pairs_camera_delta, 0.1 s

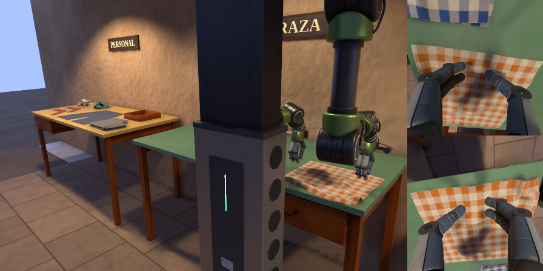R 639 149 1190, 4 97 26, -74 20 -64, 34, tips 0 -26 146, 12 25 147, -12 25 146. L 438 103 1396, 4 97 26, 68 -22 70, 34, tips 0 26 146, 12 -25 146, -12 -26 147. Base. Camera 1355, -4 -96 -26

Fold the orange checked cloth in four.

R: position x=+2 y=+1 z=-6 rotation rx=+0.3 ry=+0.0 rz=+0.1 grip=+1 thumb thumb_x=+0 thumb_y=-1 thumb_z=+0 index index_x=+0 index_y=+1 index_z=+0 middle middle_x=+0 middle_y=+0 middle_z=+0 | L: position x=+2 y=-1 z=-6 rotation rx=+0.4 ry=+0.0 rz=+0.1 grip=+1 thumb thumb_x=+0 thumb_y=+0 thumb_z=+0 index index_x=+0 index_y=-1 index_z=+0 middle middle_x=+0 middle_y=+0 middle_z=+0 | base forward=+0 left=-1 turn_left=+0.0
